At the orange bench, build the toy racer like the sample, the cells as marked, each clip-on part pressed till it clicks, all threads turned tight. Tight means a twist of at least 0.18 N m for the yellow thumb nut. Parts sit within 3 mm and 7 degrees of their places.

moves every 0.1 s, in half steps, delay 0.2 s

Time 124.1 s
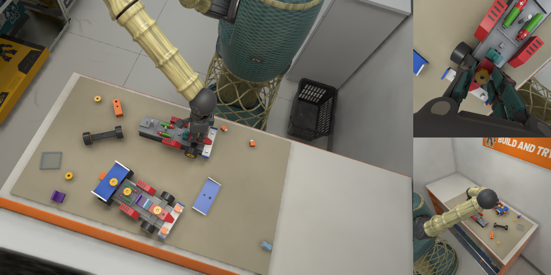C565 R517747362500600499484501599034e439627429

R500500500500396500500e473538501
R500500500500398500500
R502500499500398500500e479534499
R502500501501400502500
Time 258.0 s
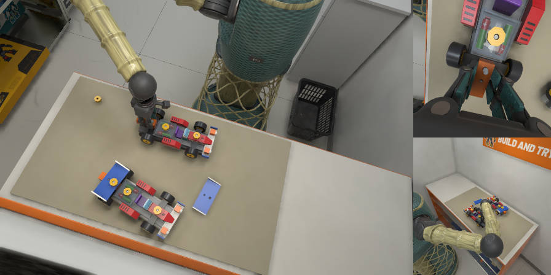C565 R470751376500600500472500404028e409657473

hold
hold
R500500500500500500510
R500500500500500500508
hold
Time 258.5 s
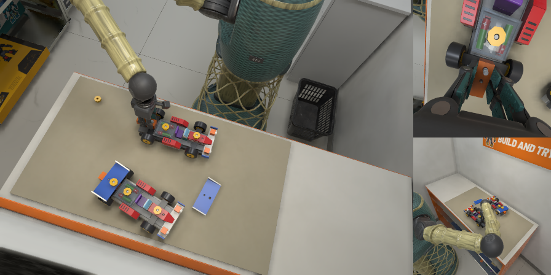C565 R470751376500600500472500404028e409657473

hold
hold
hold
hold
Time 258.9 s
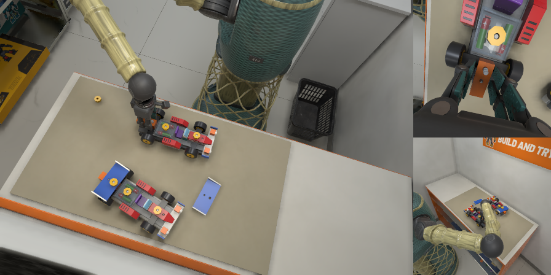C565 R470752376500600500472500404038e409657473

hold
hold
R502484501
R502466499500498500500
R504444499500494500500e502490514
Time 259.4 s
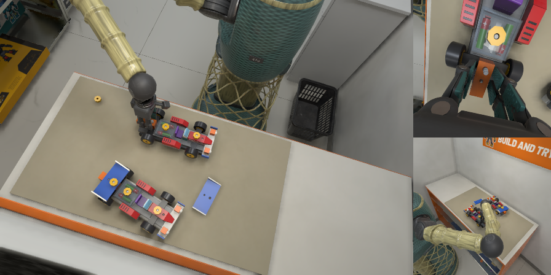C565 R470752376500600500472500404036e409657473

R507434494500490500500e505486509
R514446482500484500500e513474486
R525464464500478500500e520464459
R541482443501470502500e526460429
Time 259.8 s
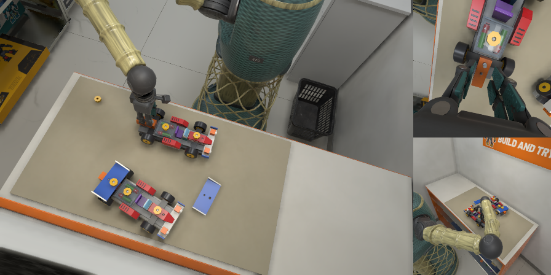C565 R471741375500600500476500403036e410654475

R552496430501466502540e533460408
R557500420500462500500e539466398
R559500418499460498500e541474400
R560500417499460498500e544480401
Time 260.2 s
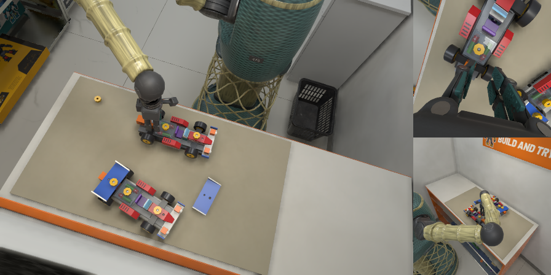C565 R477736366499600500494500400036e415646461

R561500419500460500500e543488406
R559500418498460501500e544494409
R559500418498460499500e545498413
R559502418498460499500e547504415
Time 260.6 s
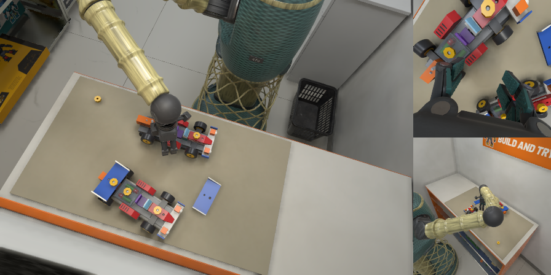C565 R490736348500600501524501403076e425641439

R560506417498460501500e549510414
R559512418498460501500e550516416
R557518418498462499500e551520420
R555524421499462498500e551526422
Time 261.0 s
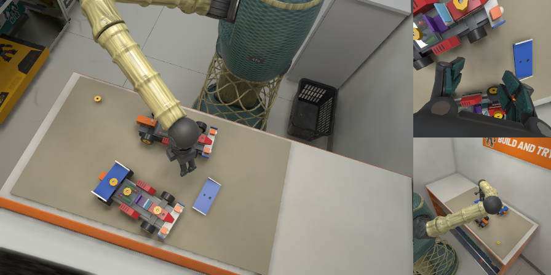C565 R505736328500600500556501417076e436641419

R556528423498460501500e552532424
R550530426498462501500e548534431
R545532436498468501500e544534440
R531526454498478501500
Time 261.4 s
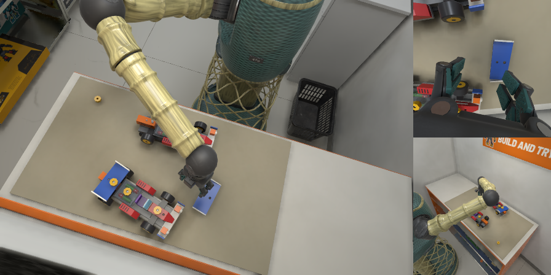C565 R517741310500600501578501437076e448647401

R519516472498486501500
R507504488
R501502498
hold
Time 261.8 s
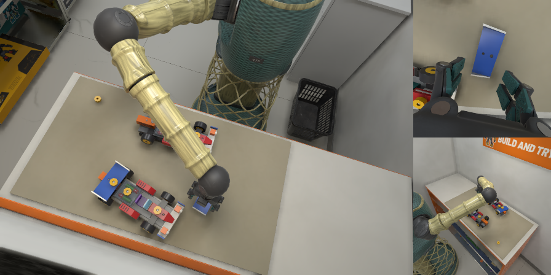C565 R525747300499600501588501452076e456652391

hold
hold
hold
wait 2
R500500500
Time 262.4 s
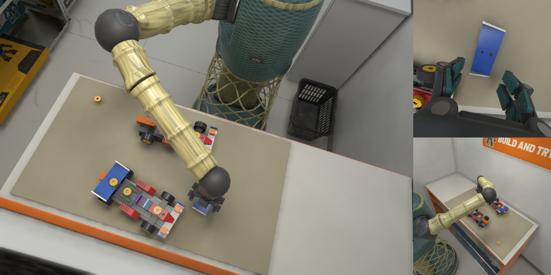C565 R525747299499600500588500453076e456652391

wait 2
R502516501
R502532501
R502550499e497528488
R500560500499500498500
R501560502
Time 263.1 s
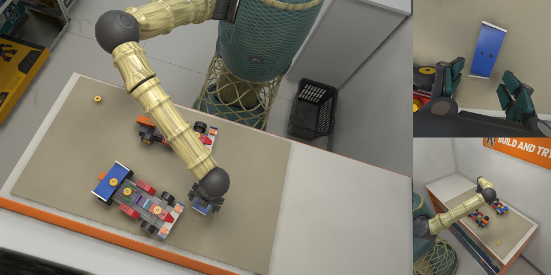C565 R525749299500600500588500453076e456654390

R500548500
R502532499
R502520501
R501510502e498510499
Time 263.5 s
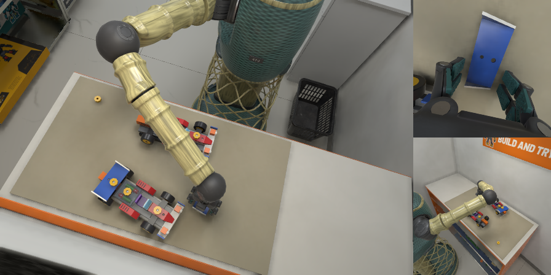C565 R525763299500600500588499453076e456660387

hold
hold
R500498500500500500460
R500498500500500500460
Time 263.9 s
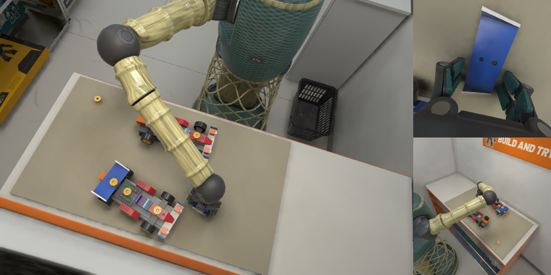C565 R525766299500600500588499453076e456662386

R500498500500500500460
R502500499500500500460
R502500499500500500490
R500500500500500500490
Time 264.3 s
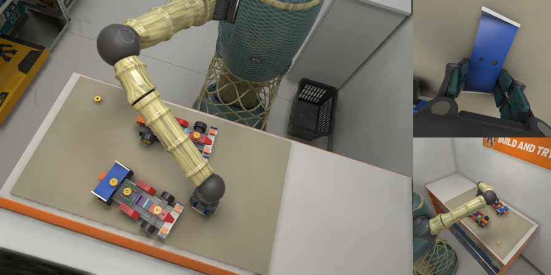C565 R525766299501600500588499453057e456662387

R500500500500500500490
hold
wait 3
R500482500
R501464502500498500500
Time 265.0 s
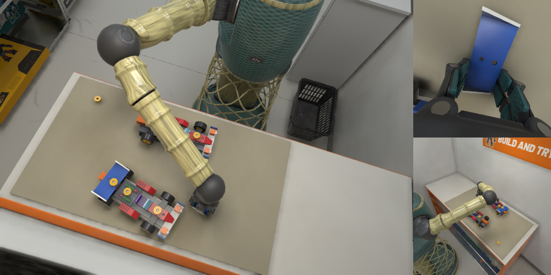C565 R525766299501600500588499453057e456662386

R499442504e495474514
R494430508501496502500e491472519
R489428511e486468526
R483436521502496499500e481470530
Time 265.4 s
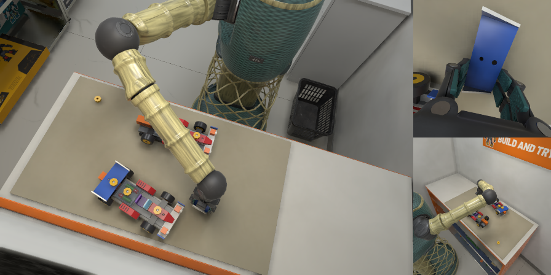C565 R525757300500600499589499454057e456658388

R479446529502496499500e476474533
R472456535500496500500e469478539
R466466542500496500500e464482545
R460474550e458486551
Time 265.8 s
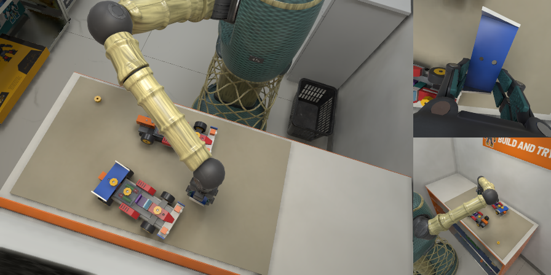C565 R521743305500600500590500457057e451651395

R452482559502496501500e451492557
R447490564502494501500e446496562
R441496572500494500500e443500571
R437500579502494499500e439504581
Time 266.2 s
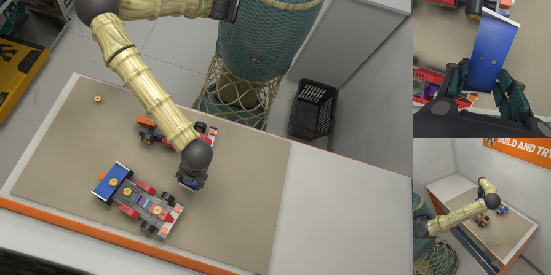C565 R511738317500600500592500460057e442648407

R433500582502494499500e440510585
R435500580502496501500e442514586
R435500580502496501500e445518589
R433500582502494501500e447522595
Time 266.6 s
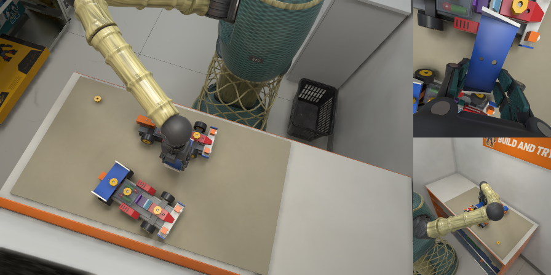C565 R497738334500600499593499464057e428649425

R433498582500494500500e451526600
R433500580501494502500e454532599
R435502580502494501500e458538598
R439508574502494501500e465540592
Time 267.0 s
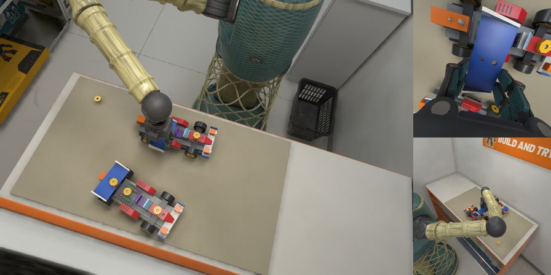C565 R482738352500600499595500468057e416654446

R455512556e475536569
R472510535502498501500
R490508515
R499502502
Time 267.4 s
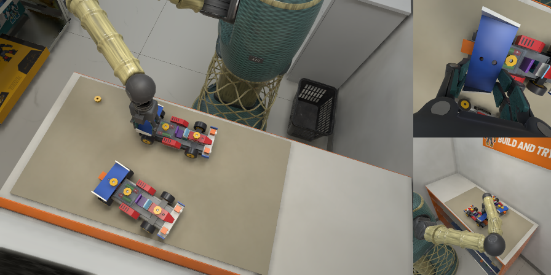C565 R470740366500600499596500472057e408663466

hold
hold
R500500500
R500504500498500499500
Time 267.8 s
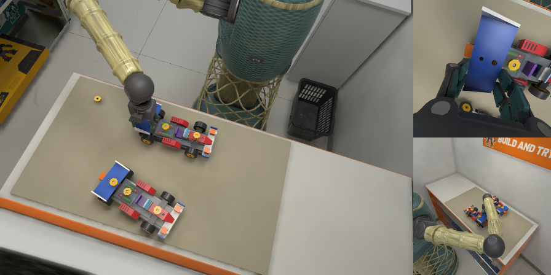C565 R469741368499600500596501472057e407664469

R502508501498502499500
R502510501
R502510499
R502508499
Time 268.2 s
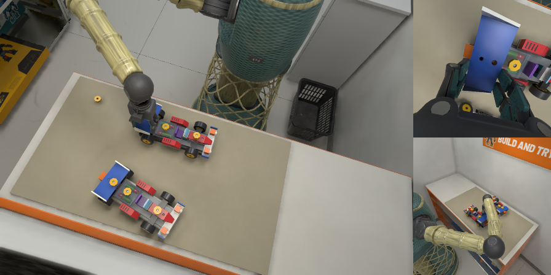C565 R469742368500600499596500471057e407665469

R500508500
R500508500
R500508500
R502508501
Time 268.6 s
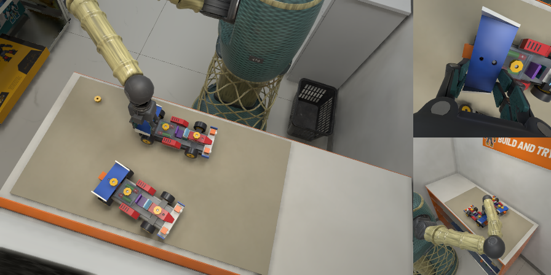C565 R469744368500600499596500471057e407665469

R502510501
R502510499
R502508499
R500508500
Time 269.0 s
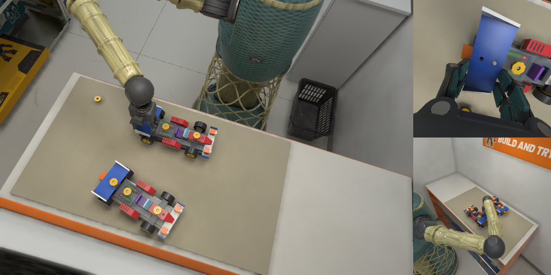C565 R469746368500600499596500471057e407666469

R500508500
hold
hold
hold
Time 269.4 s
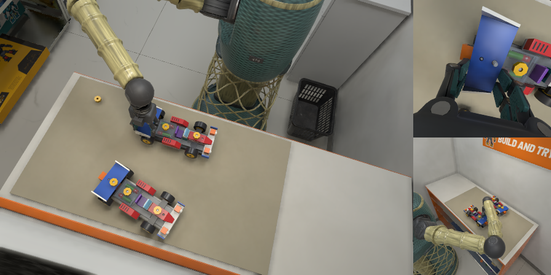C565 R469748368500600499596500471057e407666468

R502500501500500500510
R502500499500500500509
hold
hold
hold
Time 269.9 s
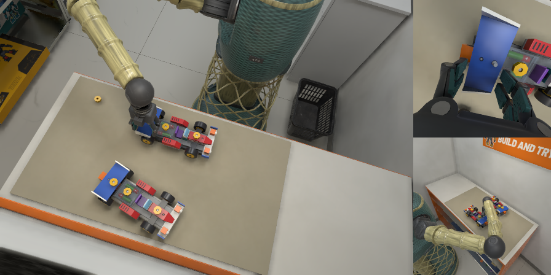C565 R469748368500600499596500471067e407666468

hold
R501484502
R501468502500498500500
R499452502500490500500e499496513
R493446506500484500500
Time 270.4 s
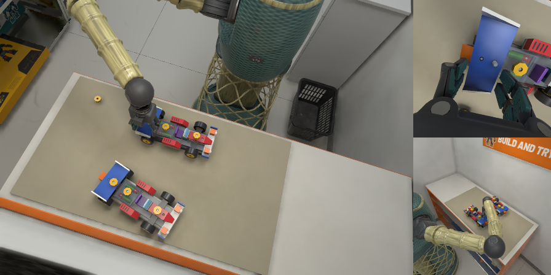C565 R469747368500600499596500471066e407666468

R481458513500478500500
R467474523500474500500
R450488536500468500500
R436496546501460502489
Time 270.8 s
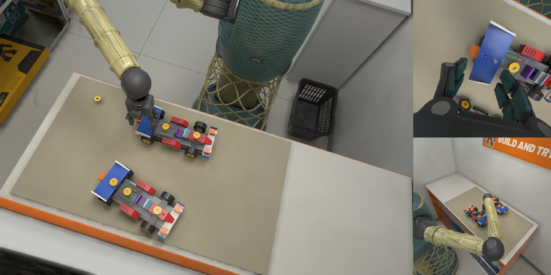C565 R467737369500600499598499482066e406666473

R425500553502454501500
R420500557502452501500
R420504557502452501500
R422506556501452502500
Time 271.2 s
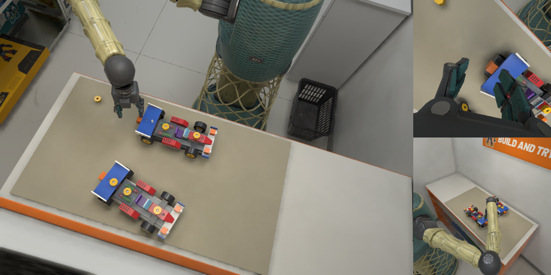C565 R453735379501600499599499512055e403676489

R424512556501452502500
R425516553502454501500
R431522550503456503500
R434528547501458504500
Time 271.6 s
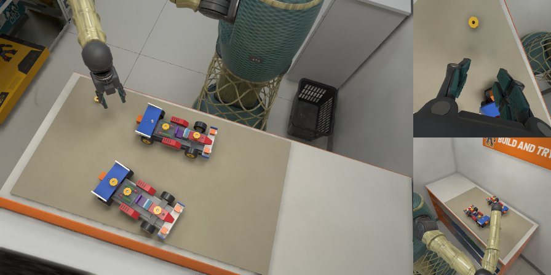C565 R438736390501600499590500543055e403694507

R441532543501460502500
R448532537502464501500e513542540
R464526526502474501500
R478518516501486502500
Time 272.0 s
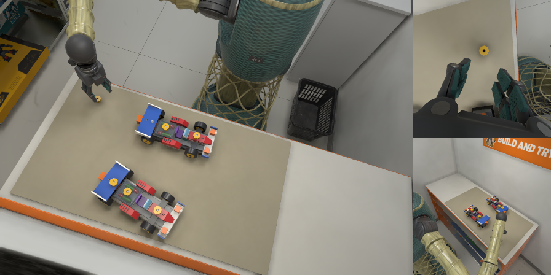C565 R422742400501600499571500570055e406709519

R491508506501494502500
hold
hold
hold
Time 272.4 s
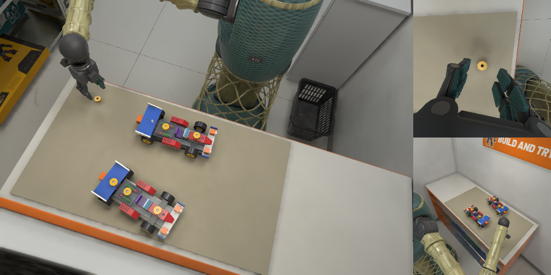C565 R415747406501600499558500582055e407714524

R502498501
hold
R500506500500500500489
R500520500500498500500
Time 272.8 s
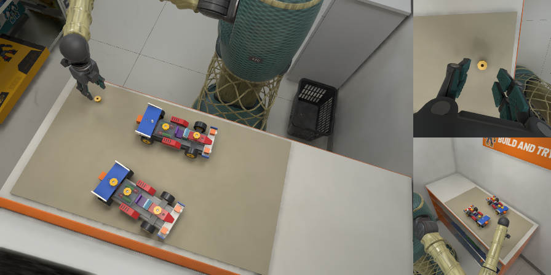C565 R415747406500600500558500582055e407713524

R500538500
R502552501501496502500
R502554501
R502548499
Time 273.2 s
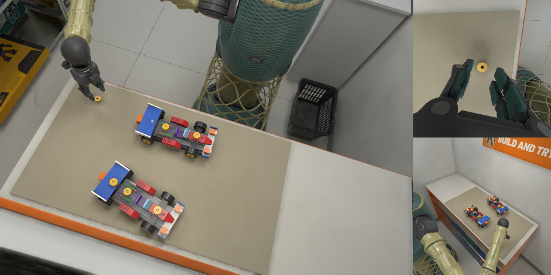C565 R415752406501600500557500582044e408714524

R502538499
R502522499500498500500
R502512499
hold
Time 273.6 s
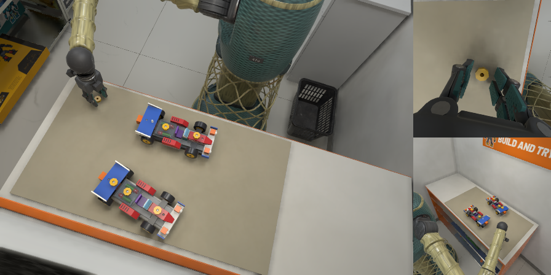C565 R415763406500600500556500583044e408715526

R502500501
R502500501498500501460
R500500500500500500460
R500498500500500500460
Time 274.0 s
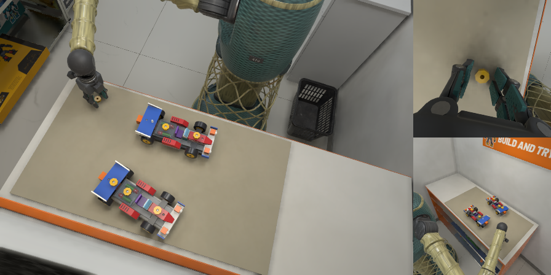C565 R415764406500600500555500583044e408715526

R502498499500500500472
hold
hold
hold
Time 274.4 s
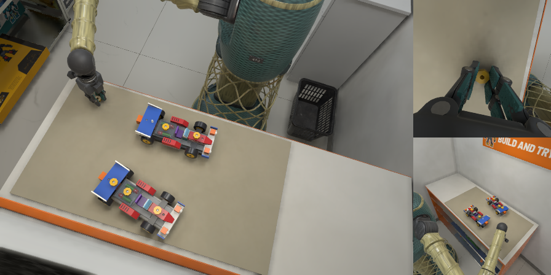C565 R415764406500600500555500583023e408715526

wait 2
R502482499500498500500
R502464499500494500500
R504448499500478500500
R507438496500464500500
R512436492500460500500
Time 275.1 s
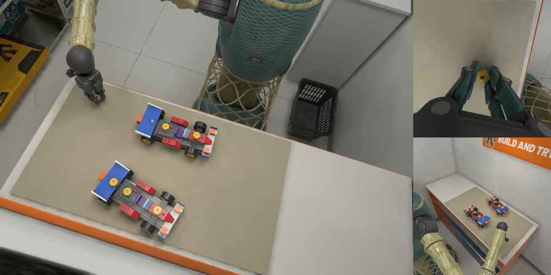C565 R415761406500600500553500585023e408715526

R520440488500460500500
R527450486502462499500
R535454482502462499500
R542462478500460500500
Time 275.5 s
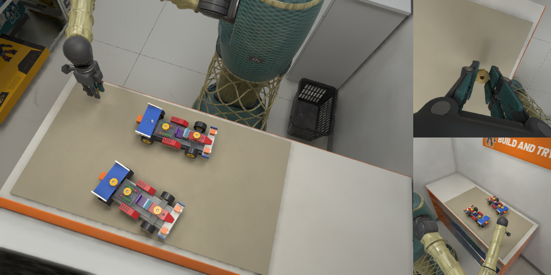C565 R417749405500600499530501595023e407712523

R547472475500460500500
R554480471500458500500
R563486466500454500500
R574492461499446498500
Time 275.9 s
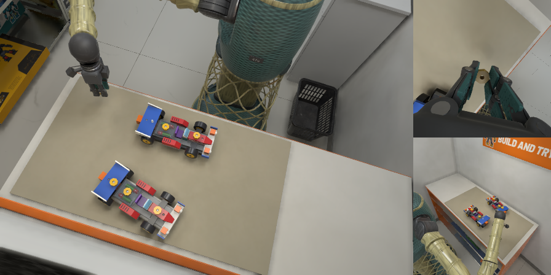C565 R426739400500600500496500600023e405704516

R583496455499440498500
R591498453499434498500
R596498449499432498500
R598498449499430498500
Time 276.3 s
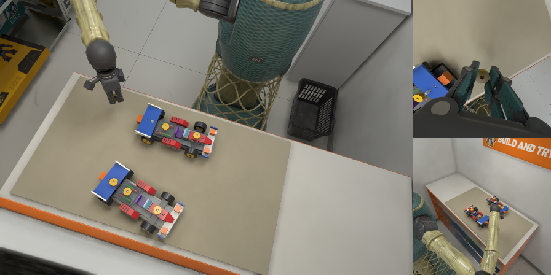C565 R442737392500600500457500591023e403691505

R594500450499430498500
R585504454498438499500
R573508462498448499500
R551510474498464499500
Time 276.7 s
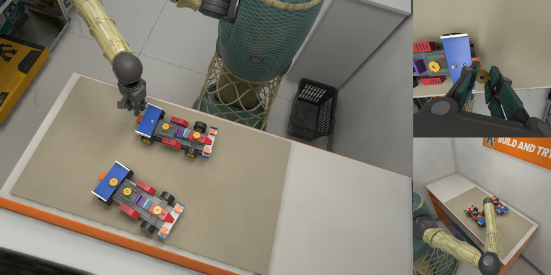C565 R462737381500600501417500556023e404674485

R531510483499478498500
R512506492e499506488
R503500497e498508499
hold
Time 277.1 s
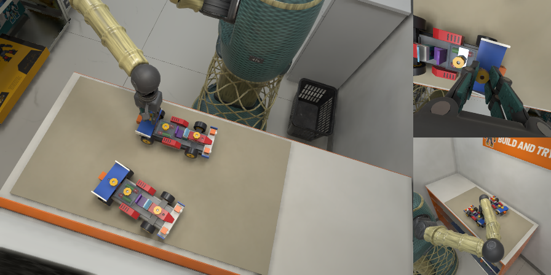C565 R474740375500600500405500530023e406666473

hold
R502500501
R502504501498498501500
R501508502
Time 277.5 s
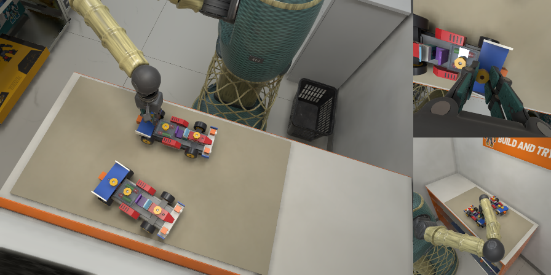C565 R475740374501600500404501529023e406667472

R501510502
R502508499
R502506499
R502504499
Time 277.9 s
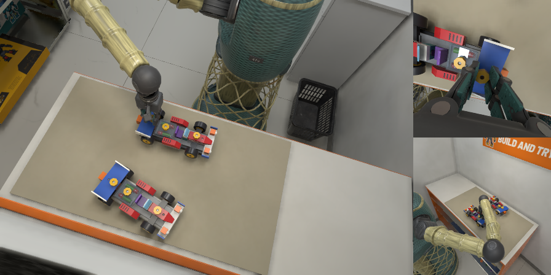C565 R475741375501600499404501528023e406668473

R500504500
R500506500
R502506499
R502506499
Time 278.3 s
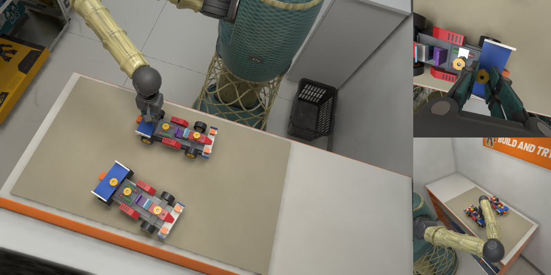C565 R475743375501600499404501528023e406668472

hold
R502498499
hold
hold
